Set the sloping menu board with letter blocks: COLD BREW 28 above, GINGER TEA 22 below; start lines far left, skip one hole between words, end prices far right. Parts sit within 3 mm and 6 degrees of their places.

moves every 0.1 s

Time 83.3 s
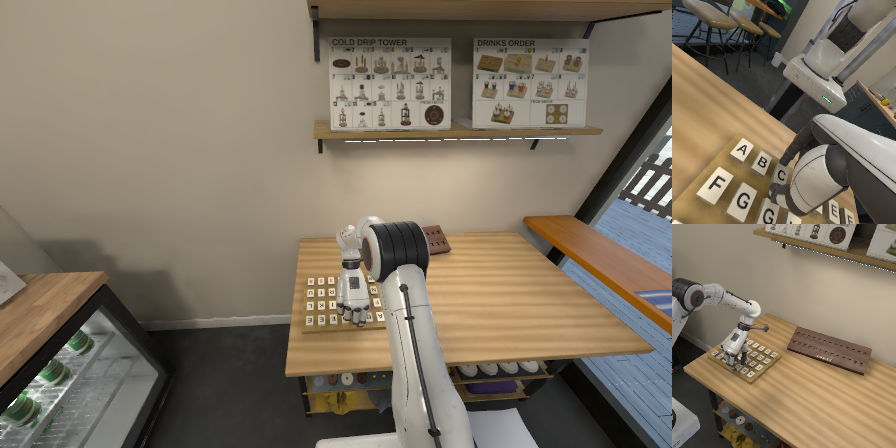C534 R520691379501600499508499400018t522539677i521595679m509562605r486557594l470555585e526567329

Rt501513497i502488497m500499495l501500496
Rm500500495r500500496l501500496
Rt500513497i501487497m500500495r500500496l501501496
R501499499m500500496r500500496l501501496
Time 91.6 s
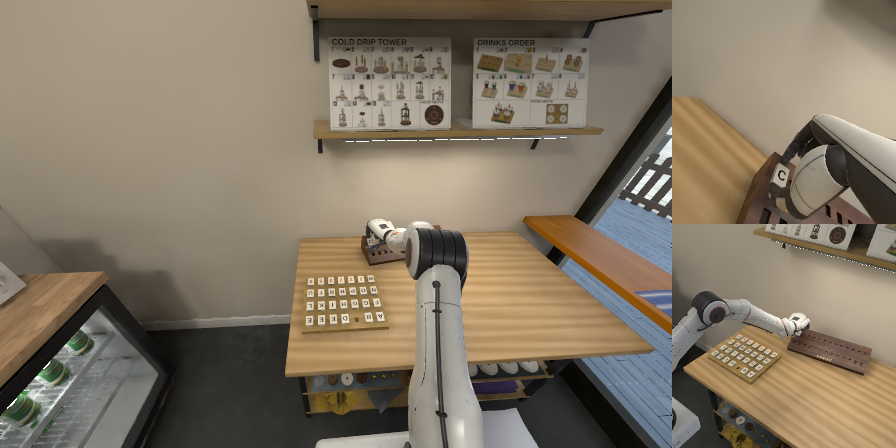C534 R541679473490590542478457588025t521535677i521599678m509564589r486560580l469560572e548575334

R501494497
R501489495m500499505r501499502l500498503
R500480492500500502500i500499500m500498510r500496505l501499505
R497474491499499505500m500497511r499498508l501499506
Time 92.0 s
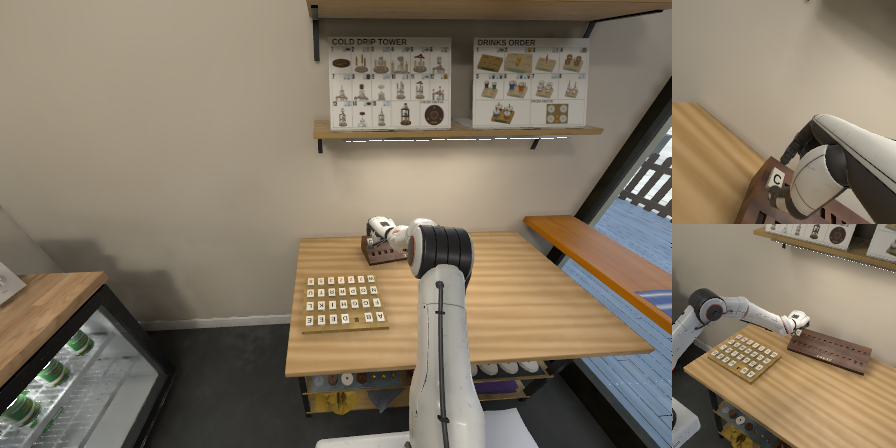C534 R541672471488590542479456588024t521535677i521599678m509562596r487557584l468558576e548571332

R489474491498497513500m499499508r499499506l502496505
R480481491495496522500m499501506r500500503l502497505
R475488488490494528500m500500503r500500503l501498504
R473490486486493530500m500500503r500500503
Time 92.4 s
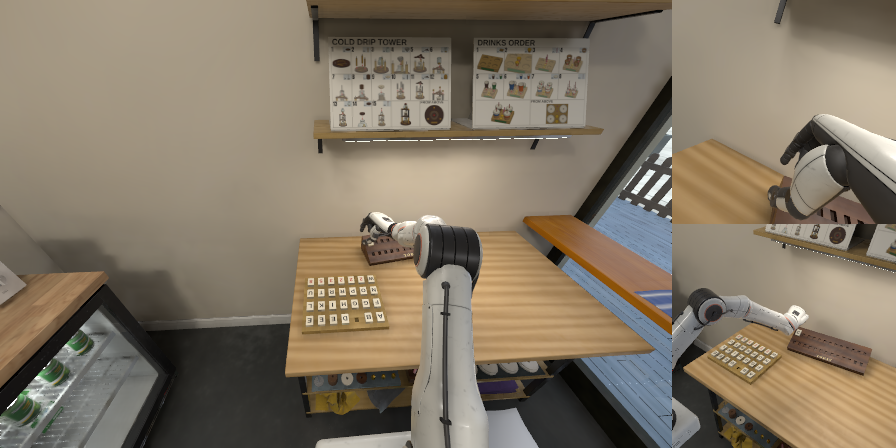C534 R530664466456584531487460591024t521535677i521599678m509561603r486557590l470555582e550570330

R475493483481493529500m500501502r500500503l500500502
R476494480477494527500m500501502r500500503l501501502
R479497479474495524500r500500503
R480499478471496522500
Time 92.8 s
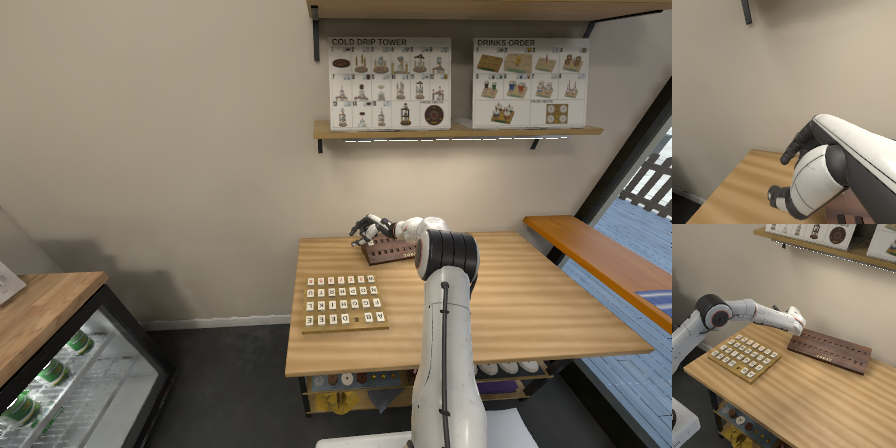C534 R518661456426567500491490599024t521535677i521599678m509562605r486557593l470556584e553576334

R482501477467497518500
R485502477465498515500
R487504477463500511500
R490505478463502507500
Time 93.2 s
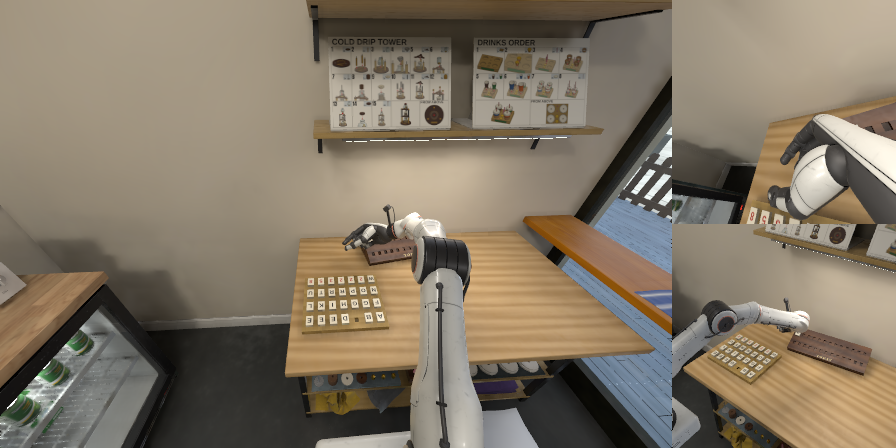C534 R512661446415545473488534593024t521535677i521599678m509562605r486557594l470556585e554583338

R491506478462504503500
R494508477460506499500
R496508479461508495500
R498509480462509493500
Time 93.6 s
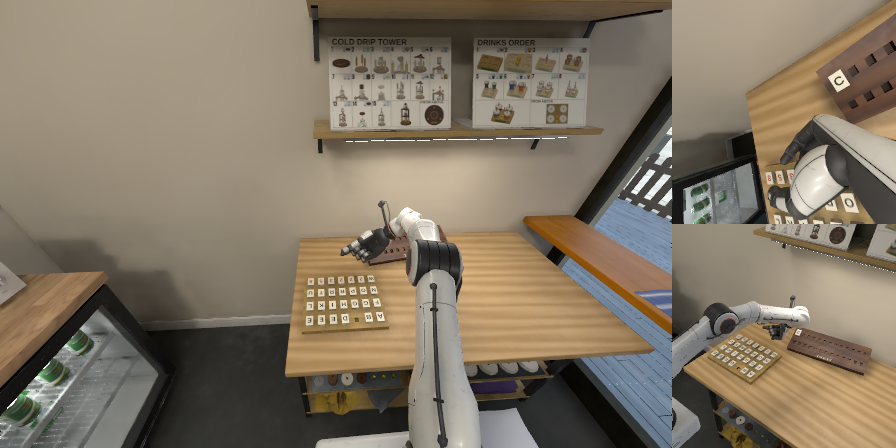C534 R509664436410524463500584554024t521535677i521599678m509562605r486557594l470556585e552587341

R499510480463511490500
R501511480464513486500
R503510481466515483500
R504510482467516481500
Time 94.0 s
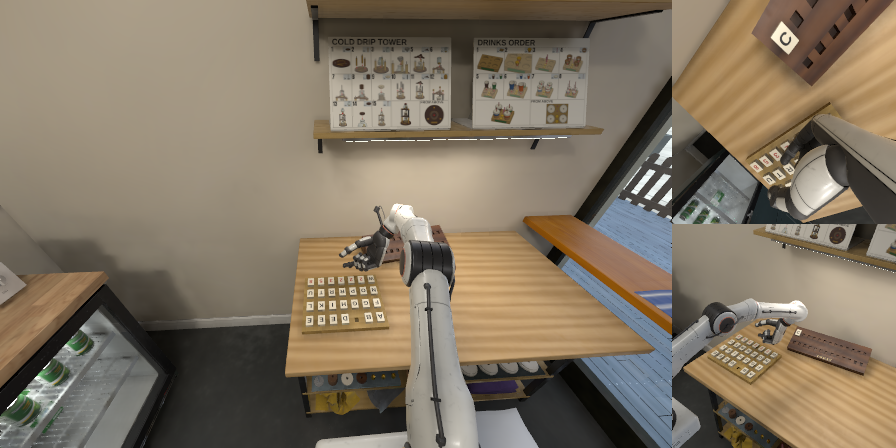C534 R509668428407526473527596501024t521535677i521599678m509562605r486557594l470556585e549588342

R505509483470517479500
R507510483472518477500
R508509483474520476500
R508508484476521474500
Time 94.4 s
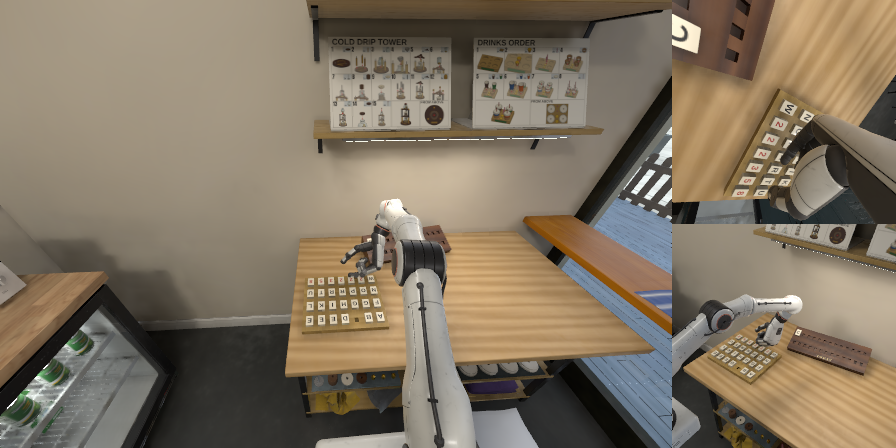C534 R513673423412546485547577458024t521535677i521599678m509562605r486557594l470556585e544588342

R509506485478522473500
R510506485480523472500
R511506485483523470500
R510504486485523470500
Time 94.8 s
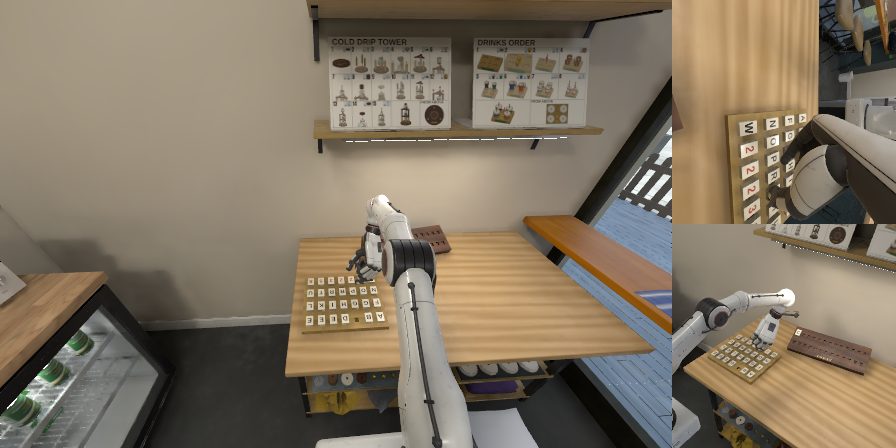C534 R518677418435576496550539423024t521535677i521599678m509562605r486557594l470556585e539587342

R509503486487524469500
R510504487490525469500
R509504488492524470500
R508504489494522472500
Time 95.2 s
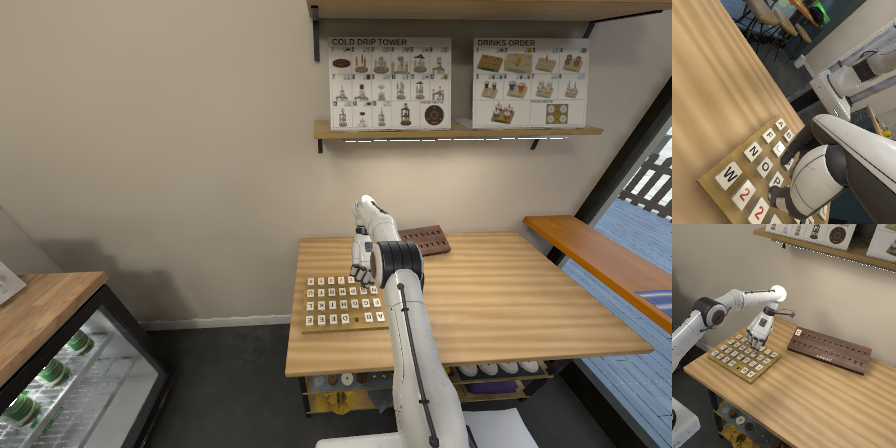C534 R526680413481598500523505403024t521535677i521599678m509562605r486557594l470556585e533589343

R506507491496517478500
R505510493497512484500
R503512495498507492500
R501511498
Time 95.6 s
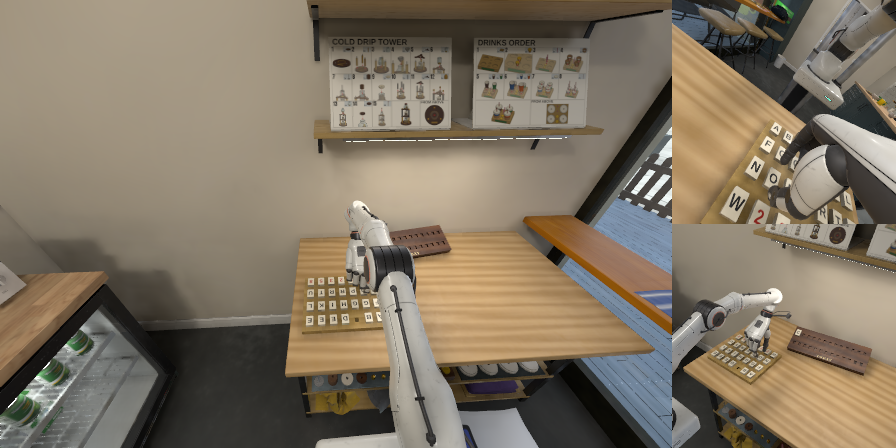C534 R528685410501600498507498400024t521535677i521599678m509562605r486557594l470556585e530593344

R501506499
R501503499
R500500499501500500500
R500499499
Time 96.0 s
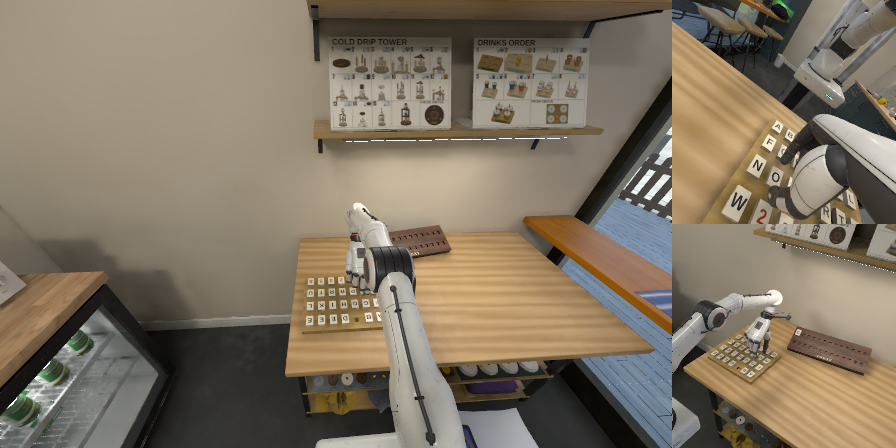C534 R528686410501600499507499400024t521535677i521599678m509562605r486557594l470556585e530594344

hold
hold
R501502499
R502504499499499500500
R502508499
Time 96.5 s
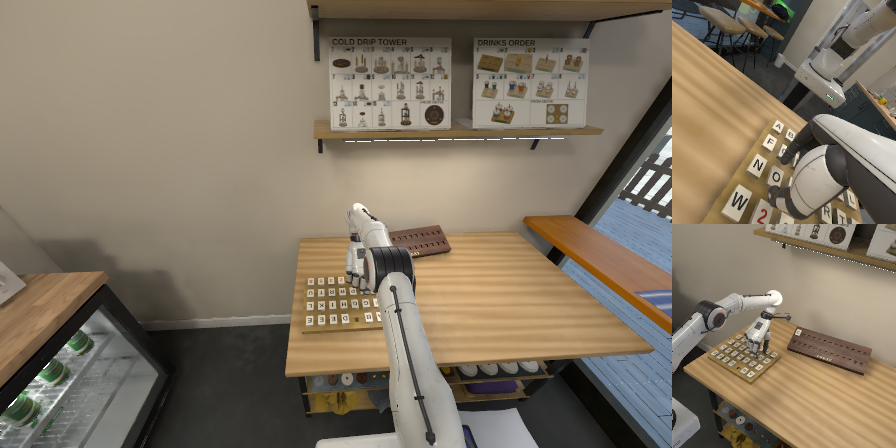C534 R529687410501600498508498400024t521535677i521599678m509562605r486557594l470556585e530595345

R500510499
R500510498
R500508499
hold
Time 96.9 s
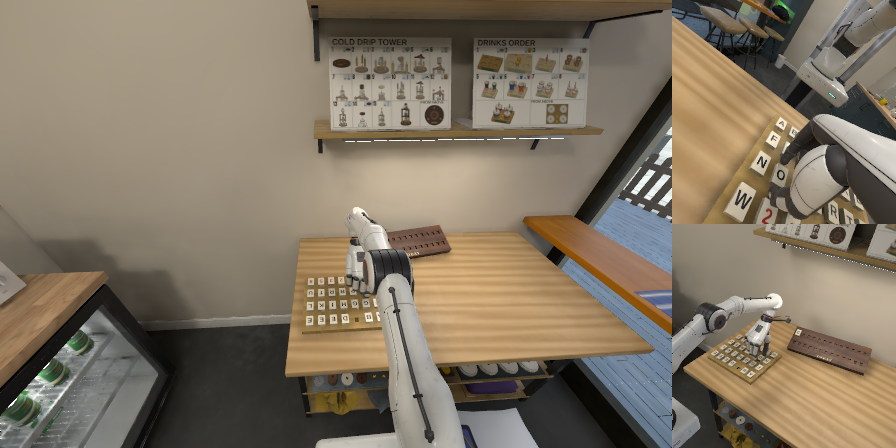C534 R529691410501600498508498400022t521536676i521599678m509562605r486557594l470556585e530597346

R501501499
hold
Rt500497501
hold
Ri500499499
Rt500496500
hold
Rt501495500
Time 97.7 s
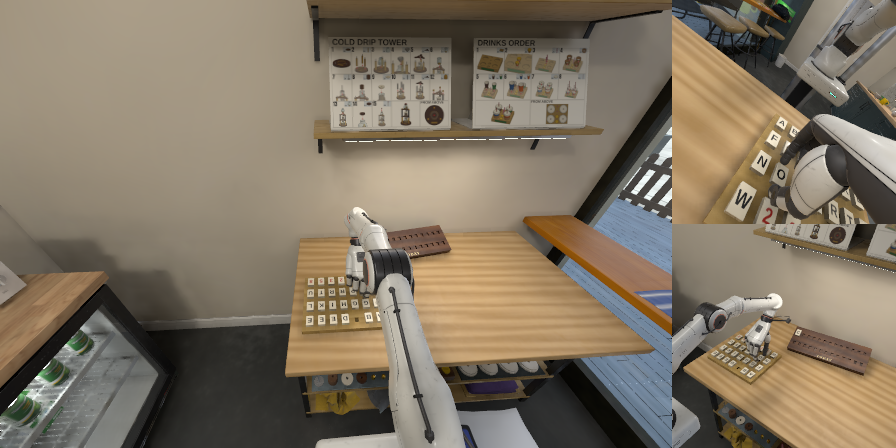C534 R529691410501600498508498400022t521536676i521598677m509562605r486557594l470556585e530597346

Rt501495501i500500501
hold
Rt500499501i500499500
Rt500506501i500494500
Rt500509500
Rt500505500i500495500
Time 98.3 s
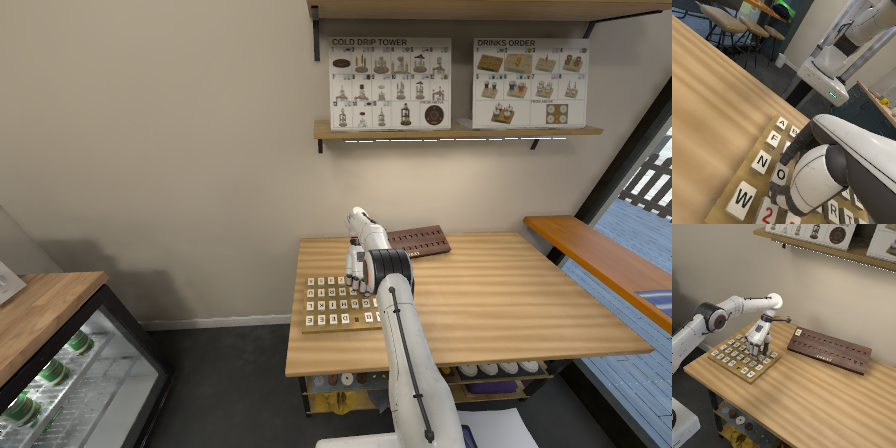C534 R529691411501600499508498400018t521539677i521596679m509562605r486557594l470556585e530597346

Rt500502499i500497499
Rt501506498i501492498m500500499r500500499l500500499
Rt501511497i501488497m500500496r500500496l500500496
Rt502515497i502485497m500499495l501500496
Rt501514497m500500495r500500496l501501496
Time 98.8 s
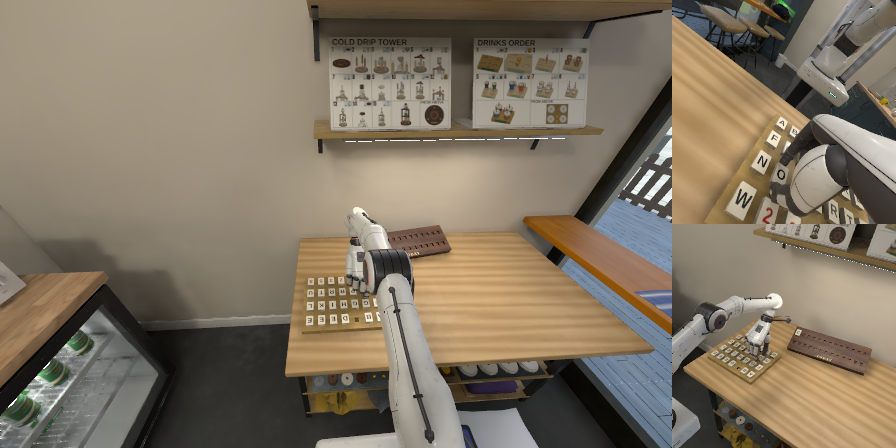C534 R529691410501600498508498400016t521540677i522594678m509561601r486557590l470556581e530597346

R501499499m500500495r500500496l501501496
R501497499m500500496r500500496
R501492499m500500496r500501496l500501497
R500486499501500501500m500500496r499501496l500501497
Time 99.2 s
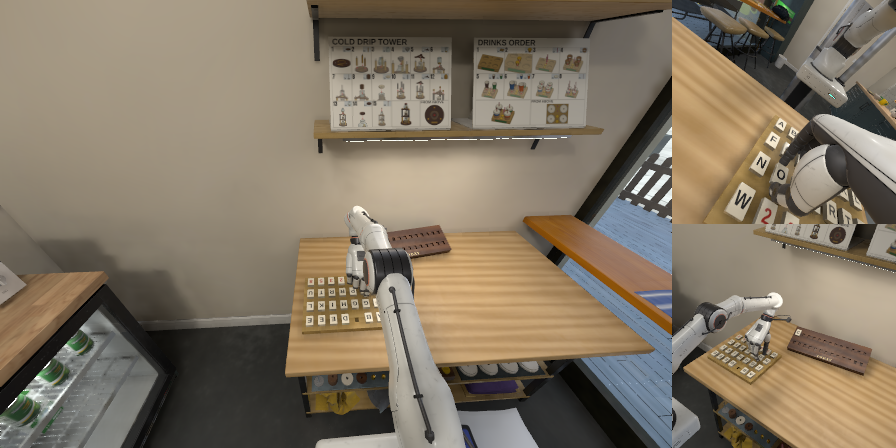C534 R529690410501600498508498400016t521540677i522594679m509562596r486557586l470557577e530597345

R500479499501498503500m500500496r499501496l500501497
R499474501500495507500m500500496r499501496l500501497
R498480504501487516500
R496491508504480524500m500501497r500502498l500501498
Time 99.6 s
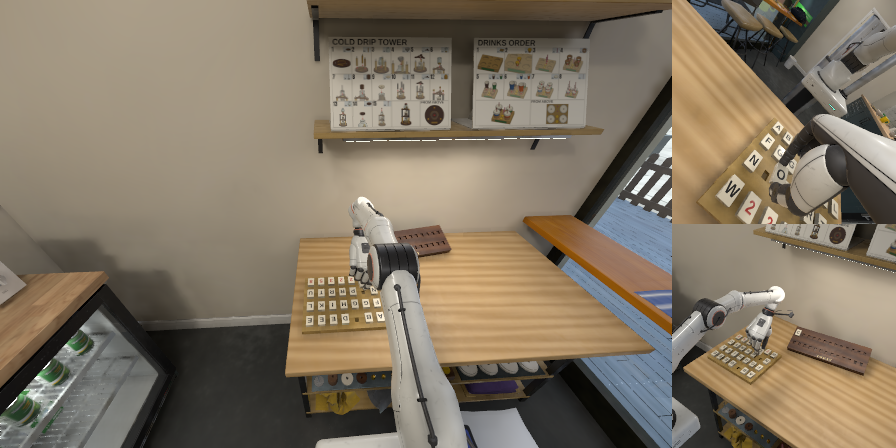C534 R527681412483598499522503403016t521540677i522594679m510562591r486558581l469559573e532591344

R494496510506476529500
R493496511508474531500m500502499r500502499
R493496512511474531500
R493496513513474530500
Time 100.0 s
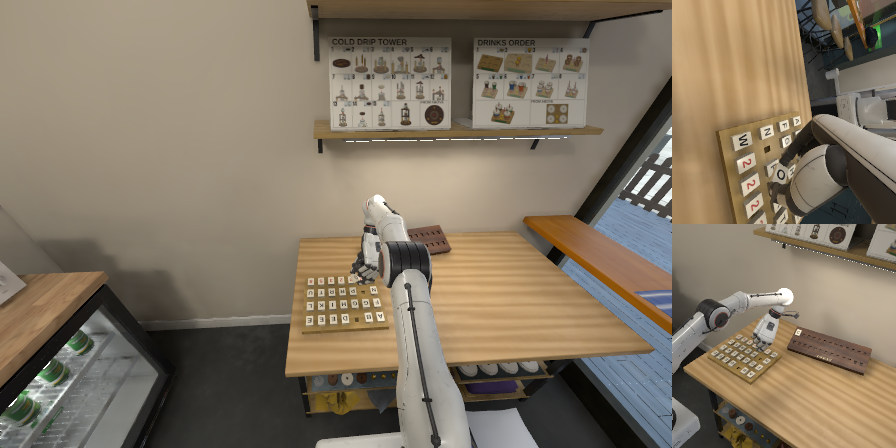C534 R522679417445583496548528417017t521540677i522594679m510564589r486560580l469559572e538589343

R493494513516474529500
R493493514518475529500
R493492515520476528500
R493492516523476527500
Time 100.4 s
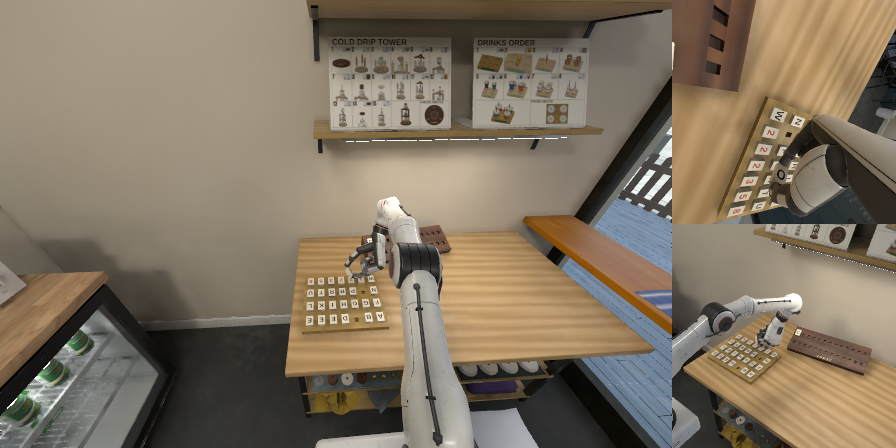C534 R516675423415550483552573455017t521540677i522594679m510564589r486560580l469559572e543591343

R494491516526477526500
R496490517529479524500
R498489517530481521500
R498488518532481519500
